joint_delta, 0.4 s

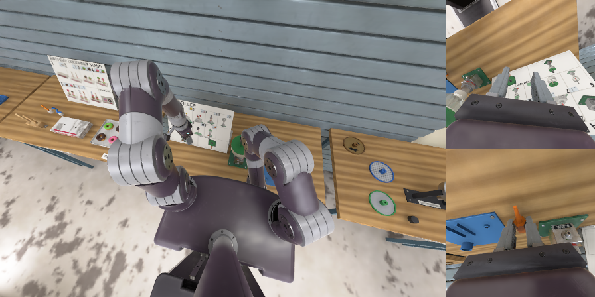R joints -34 60 55 101 18 -61 22, 282 -111 801, 47 0 -88, 0 100 0, 24. L joints 20 5 55 97 0 23 -54, 348 294 1001, -1 0 -100, 56 83 -1, 46. Torso joints 832. Base. Camera 4 14 1687, 43 10 -90, 23 -97 0

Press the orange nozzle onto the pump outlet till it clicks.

R331498420458631646529489 L499500500500500500501500 B500500500
